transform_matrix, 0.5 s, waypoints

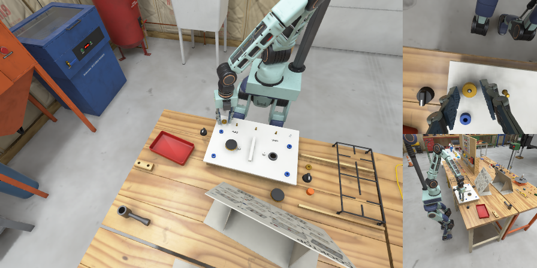R 335 -166 944, 0 0 -100, -39 92 0, 41. Base. Camera 934 -41 1717, -52 -22 -82, -31 95 -6
matrix: -0.922 -0.386 -0.003 0.335 -0.386 0.922 0.003 -0.166 0.002 0.004 -1.000 0.944; gripper: 0.041
base: 0.000 0.000 0.000

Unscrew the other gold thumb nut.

matrix: -0.923 -0.386 -0.002 0.334 -0.386 0.923 0.003 -0.166 0.001 0.003 -1.000 0.944; gripper: 0.011
